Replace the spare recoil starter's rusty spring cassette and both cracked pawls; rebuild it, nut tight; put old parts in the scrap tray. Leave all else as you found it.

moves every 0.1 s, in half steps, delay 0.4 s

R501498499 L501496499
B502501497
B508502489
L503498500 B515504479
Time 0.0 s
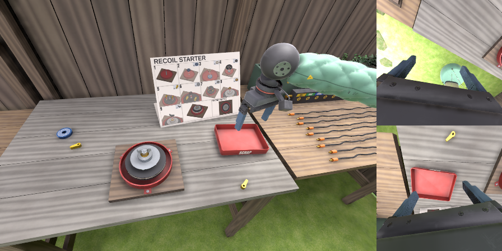C544 R561598355500600500410500456110e681561320 L386586276500600500590500544110e384552150

B522507470
B527508464
B532509458
B533509456
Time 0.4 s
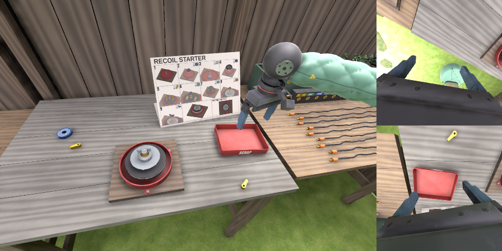C544 R564598356500600500409500458110e682561320 L387586281500600500591500542110e383552154

B532509455
B529508460
B525508465
B519506475
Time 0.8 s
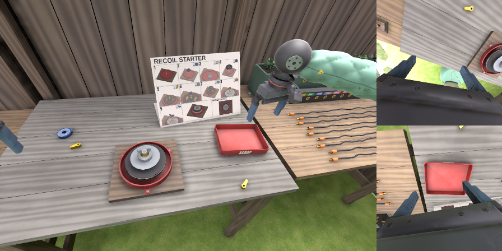C544 R579598368500600500405500470110e693561315 L394586316500600500595500530110e374552192

R502496496 B511503485
hold
hold
hold
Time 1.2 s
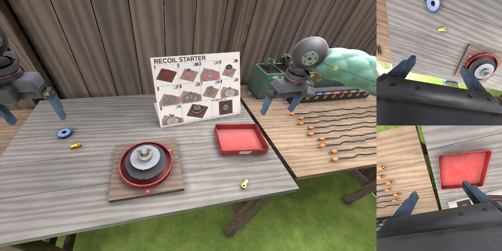C544 R593599374500600500402500479110e700561310 L403586341500600500598500521110e370552219

hold
hold
L537504501500500500460
R503496497 L575506498500502500460
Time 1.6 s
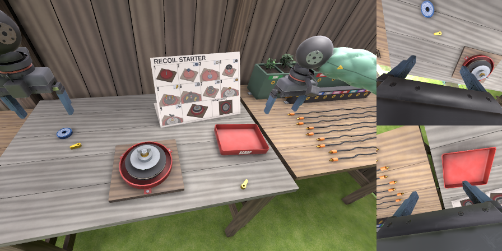C544 R595598374500600500402500480110e702561309 L405586343500600500598500519110e370552222

L606508496500502500460e519480537
L622512498500502500460e525472547
L632514500500502500475e531470556
L630516501500502500500e534474562
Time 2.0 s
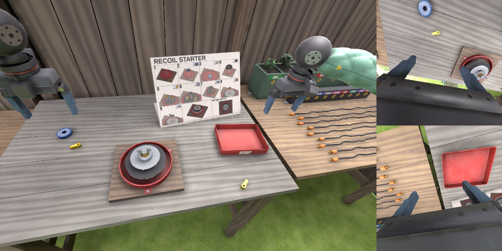C544 R594598375500600500402500480110e701561309 L412587344500600500598500519108e371551225

L626516500e536474562
L626516500501502499500e540472566
L625514498501504499500e543472566
L622516498e547476571
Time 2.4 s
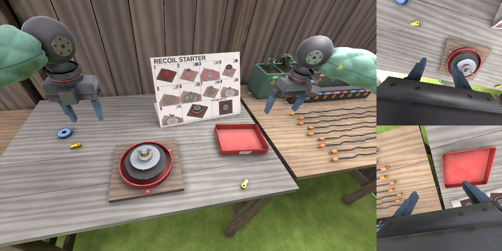C544 R595598375500600500402500480110e701561309 L438591344499600500598501518062e377545233

L596522497499502499500e541486563
L568526499e530494549
L533520497
L509508497
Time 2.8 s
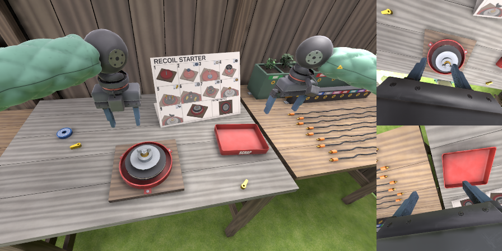C544 R595598375500600500402500480110e701561309 L462594344499600500599501516062e383540242

hold
hold
hold
hold
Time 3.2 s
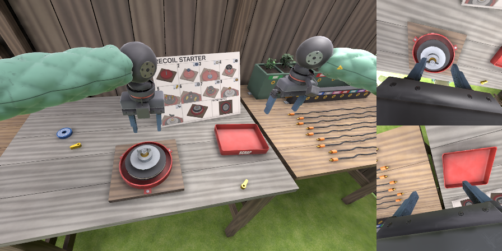C544 R595598375500600500402500480110e701561309 L474599344500600499599500516062e389537250

hold
hold
L499496496
hold
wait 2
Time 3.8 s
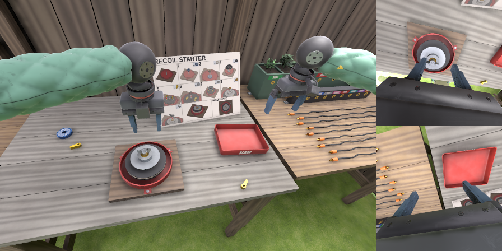C544 R595598375500600500402500480110e701561309 L474599344500600500599500515062e389537250

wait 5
L516516491500506500500
L529536484500510500500
L523548487
L510548493
L503548494501502499500e501518518
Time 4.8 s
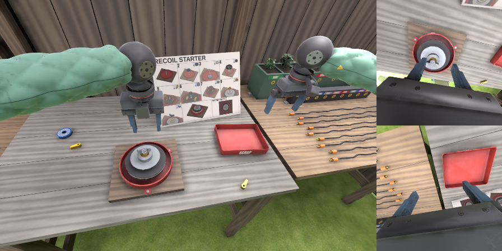C544 R595598375500600500402500480110e701561309 L474599344500600500599500515062e389538251

L497542494
L482524481
L473506462
L485496446
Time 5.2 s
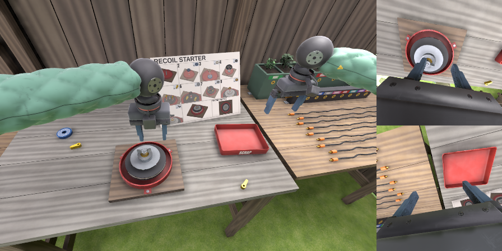C544 R595598375500600500402500480110e701561309 L478608342500600499599500511062e388540253

L509496439e492498483
L535496453
L549496482
L548498518
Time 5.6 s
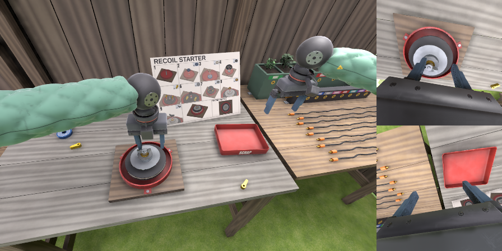C544 R595598375500600500402500480110e702561309 L475615337500600500599500510061e384544248

L533498546
L505498558e530500546
L477496554500500500500
L455494531
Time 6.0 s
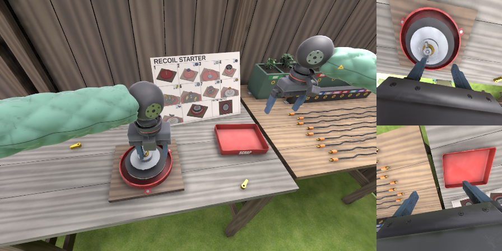C544 R595598374500600500402500480110e701561309 L482614330500600500599500510062e387541251

L446496501
L456496468
L475496444e476508465
L505496438e487500477
